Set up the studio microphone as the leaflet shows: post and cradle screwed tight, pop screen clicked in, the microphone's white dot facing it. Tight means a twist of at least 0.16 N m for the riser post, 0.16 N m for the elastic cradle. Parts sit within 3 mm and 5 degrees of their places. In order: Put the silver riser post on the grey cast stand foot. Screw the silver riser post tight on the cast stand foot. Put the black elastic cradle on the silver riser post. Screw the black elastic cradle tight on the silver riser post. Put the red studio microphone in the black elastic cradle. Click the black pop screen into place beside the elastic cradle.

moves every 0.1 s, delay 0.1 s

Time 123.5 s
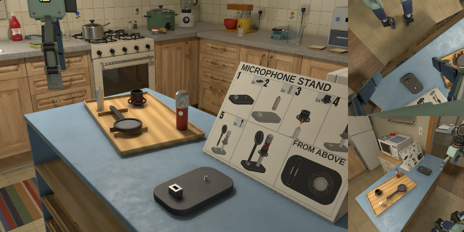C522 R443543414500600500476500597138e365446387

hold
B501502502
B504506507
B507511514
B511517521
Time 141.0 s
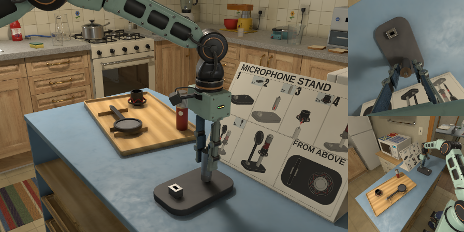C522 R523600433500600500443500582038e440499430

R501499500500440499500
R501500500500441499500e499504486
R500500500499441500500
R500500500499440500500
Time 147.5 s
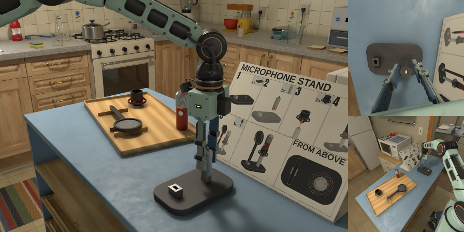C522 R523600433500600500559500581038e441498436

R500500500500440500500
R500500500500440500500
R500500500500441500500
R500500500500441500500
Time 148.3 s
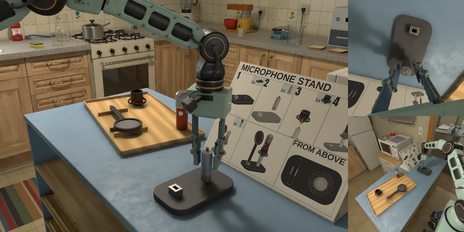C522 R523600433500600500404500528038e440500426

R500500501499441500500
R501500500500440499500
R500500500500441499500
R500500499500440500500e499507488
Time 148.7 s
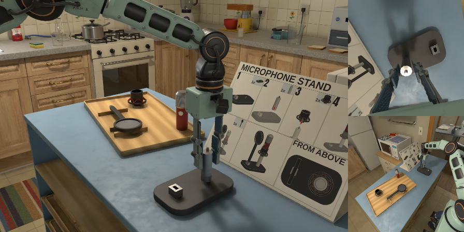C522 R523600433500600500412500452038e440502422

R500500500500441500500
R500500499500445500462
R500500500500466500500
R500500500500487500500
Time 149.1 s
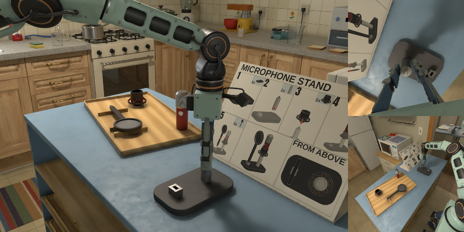C522 R523600433500600500487500401032e440505417

hold
R500500501500505500500
R500500501500526500500
R500501501500547500500
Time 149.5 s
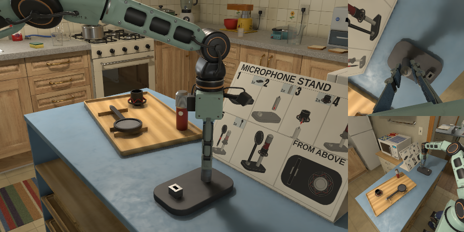C522 R523600433500600500484500401027e440505417

R500501501500557500500e500495507
R500501501500560500500
R500501501501560500500
R500501500501560500500
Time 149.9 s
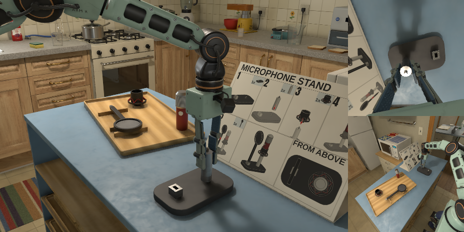C522 R523600433500600500415500447027e440503420

R500501501500560501500
R500501501500559501500
R500501501500559501500
R500501500500559501500
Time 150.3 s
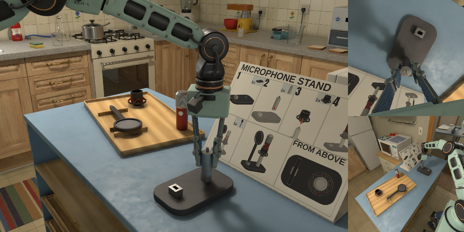C522 R523600433500600500406500533027e440501425

R499501500500560501500e501499508
R499501501501559501500
R499501500501560500500
R499501501500559501500
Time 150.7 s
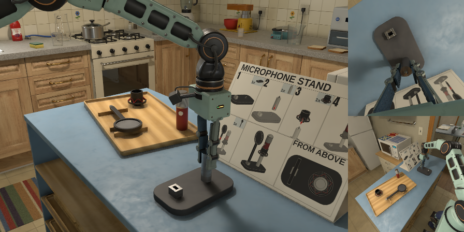C522 R523600433501600500468500595027e440499430

R499501501501559501500
R499501501501559501500
R499501501500559500500
R499501501500560500500
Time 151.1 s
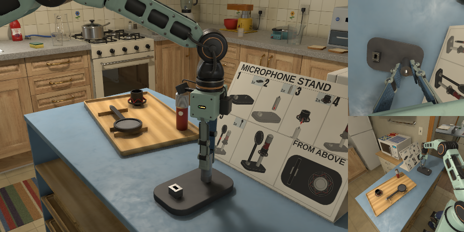C522 R523600433500600500553500585027e441499435

R499501501500560500500
R499501501501559501500
R499501501501560500500
R499501501500559500500
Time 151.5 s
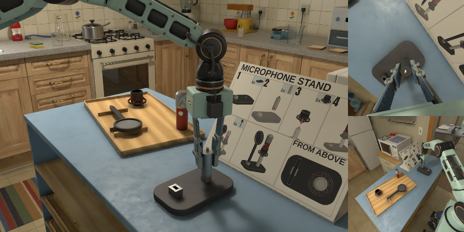C522 R523600433500600500599500511027e441499441

R499501501500560501500e501503509
R499501501500560501500
R499501500500559501500
R500501500500559501500
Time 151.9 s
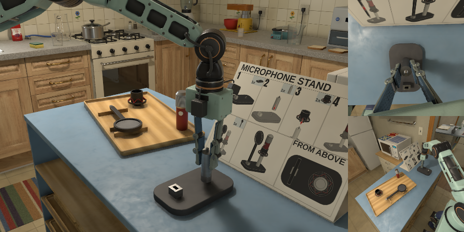C522 R523600433501600500571500429027e441499445

R500501500500560501500
R500501500500556500500
R500501500500535500500
R500501500500512500500
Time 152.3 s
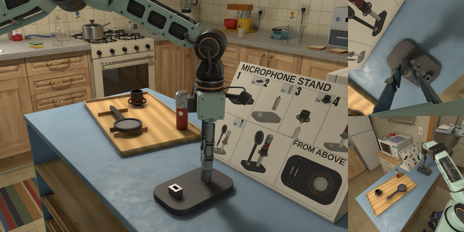C522 R523600434500600500496500400027e442501451

hold
hold
R500501500500500500515
R500501500500500500511
hold
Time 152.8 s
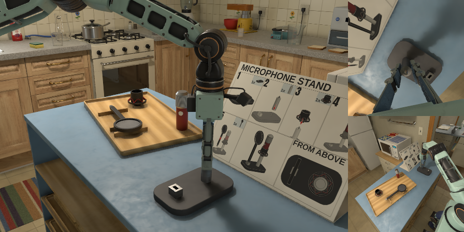C522 R523600434500600500491500400027e442501451

hold
R500500499500486500500
R500500500500463500500
R500500500500446500500
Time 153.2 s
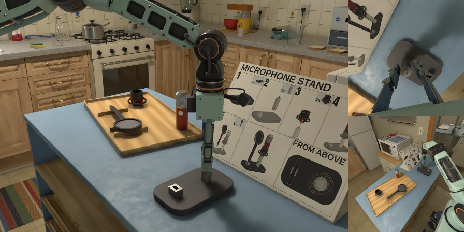C522 R523600434500600500493500400038e442501451

R500499500500441500500
R500500500500441500500
R500500500500441500500
R500500500500440500500
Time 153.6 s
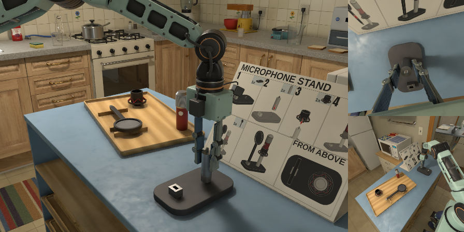C522 R523600434500600500574500433038e442500446

R500500500500440500500
R500500500500440500500
R500500500500440500500
R500500500500441500500e499499484
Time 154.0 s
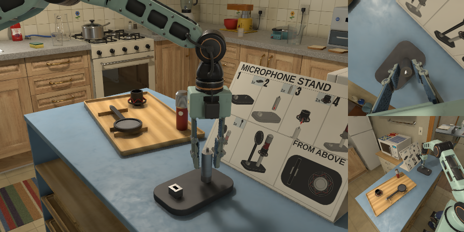C522 R523600434500600500600500506038e441499442

R500500500500441500500
R500499500500441500500
R500500501500441500500
R500500500500441500500
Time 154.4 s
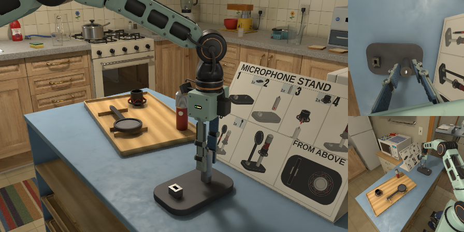C522 R523600433500600499549500587038e441498435

R500500499500441500500
R500500500500441500500
R500500501500440500500
R500500500500440500500
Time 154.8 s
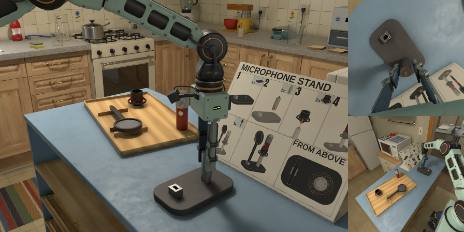C522 R523600433500600500462500593038e440499430

R500500500500441500500
R500500500500441500500
R500500500500441500500
R500500500500441499500
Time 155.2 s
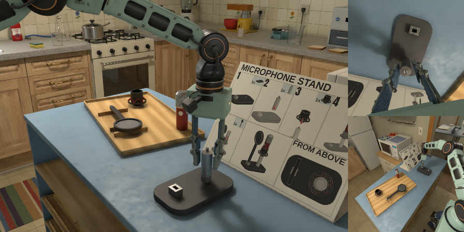C522 R523600433500600500404500528038e440501426

R500500500500440499500e499505487
R500500500499440499500
R501500500499441499500
R500500500500440500500
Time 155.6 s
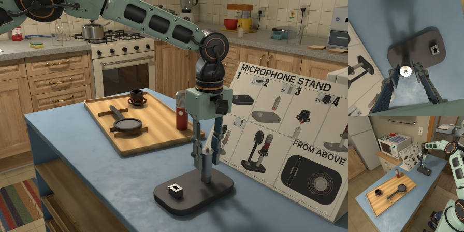C522 R523600433500600500418500443038e440503421

R500500499500441500500
R500500500500455500462
R500500500500477500500
R500500500
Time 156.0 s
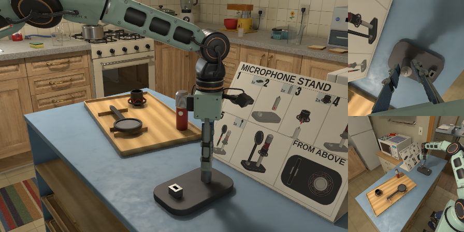C522 R523600433500600500486500401035e440505417

hold
hold
hold
hold
hold
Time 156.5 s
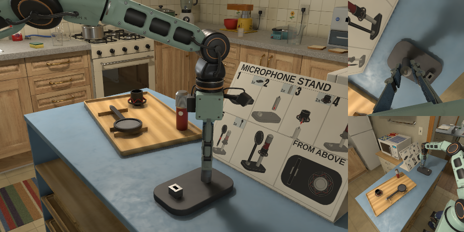C522 R523600433500600500491500400027e440505417

R500500501500524500500
R500500501500548500500e500496505
R500500501500557500500
R500500501501557500500
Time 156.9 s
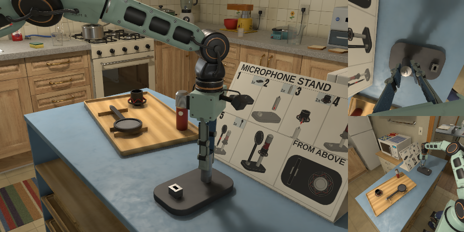C522 R523600433500600500457500410027e440504418

R500500501501557500500
R500500500501558500500
R500501500500557501500
R500501500500558501500
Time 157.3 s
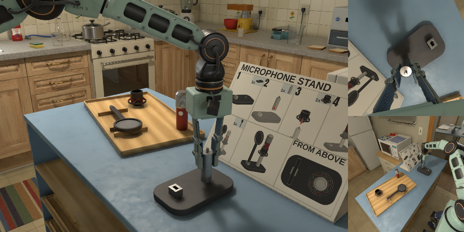C522 R523600433500600500401500484027e440502422

R500501501500558501500
R500501500500558501500
R499501500500557501500e501498508
R499501500500557501500
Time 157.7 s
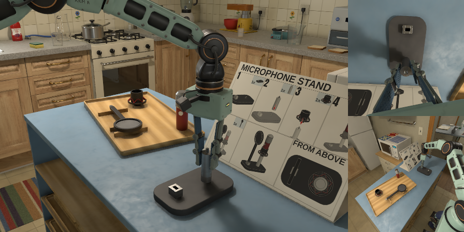C522 R523600433501600500424501566027e440500428

R499501500501557501500
R499501501501557501500
R499501501501557501500
R499501501501557501500
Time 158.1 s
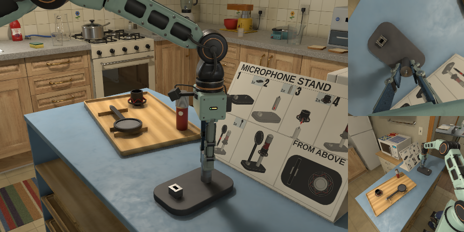C522 R523600433500600500501500600027e441499432

R499501501500557501500
R499501501500557500500
R499501501500558500500
R499501501500558500500
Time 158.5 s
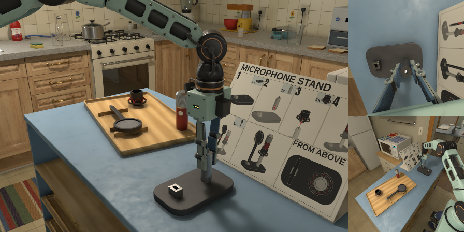C522 R523600433500600500576500565027e441499437

R499501501501558500500
R499501501501558500500e501501508
R499501501500558500500
R499501501500557500500
